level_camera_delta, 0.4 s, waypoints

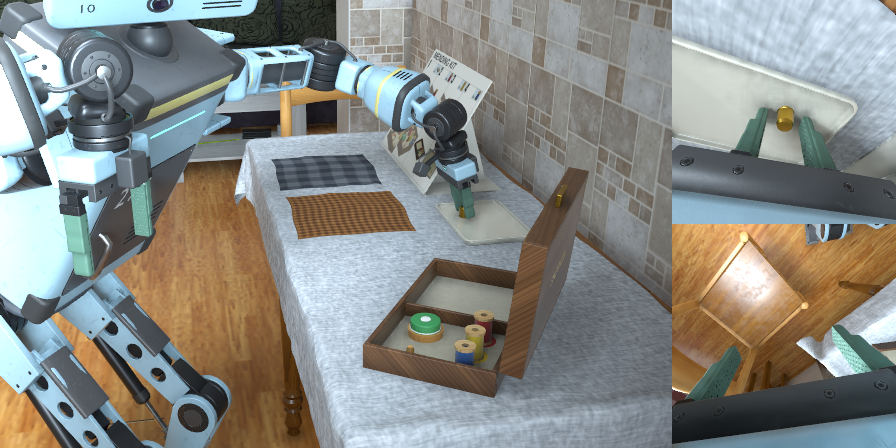R -260 377 878, 0 100 0, 34 0 94, 110. L 274 633 1657, 26 96 8, -29 0 96, 39. Base. Camera 658, 0 37 93, 100 1 0

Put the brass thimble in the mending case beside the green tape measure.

L500500500500500500470 B500500500
